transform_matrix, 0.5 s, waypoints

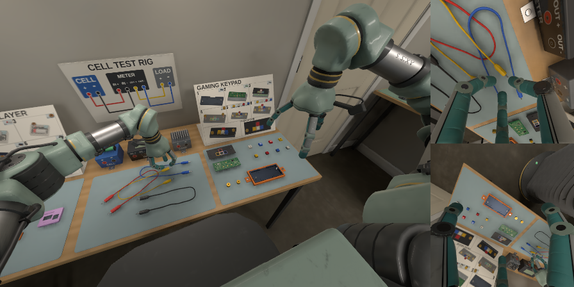R 335 -381 284, 0 0 -100, 0 100 0, 142, tips 0 -82 147, 71 41 147, -71 41 147. L 563 10 55, 1 -8 -100, 100 -2 1, 26, tips 0 21 146, 18 -10 146, -18 -10 147. Base. Camera 101 -33 589, 65 -26 -71, -37 -93 0
right matrix: -1.000 0.000 -0.002 0.335 0.000 1.000 0.002 -0.381 0.002 0.002 -1.000 0.284; gripper: 0.142; thumb: 0.000 -0.082 0.147; index: 0.071 0.041 0.147; middle: -0.071 0.041 0.147
left matrix: 0.026 1.000 0.011 0.563 0.996 -0.025 -0.084 0.010 -0.083 0.013 -0.996 0.055; gripper: 0.026; thumb: 0.000 0.021 0.146; index: 0.018 -0.010 0.146; middle: -0.018 -0.010 0.147
base: 0.000 0.000 0.000

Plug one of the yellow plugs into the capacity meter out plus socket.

right matrix: -1.000 -0.001 -0.001 0.335 -0.001 1.000 0.001 -0.381 0.001 0.001 -1.000 0.284
left matrix: -0.007 1.000 -0.003 0.564 0.999 0.007 -0.031 0.025 -0.031 -0.003 -1.000 0.022; thumb: 0.000 0.020 0.146; index: 0.018 -0.011 0.147; middle: -0.018 -0.011 0.147
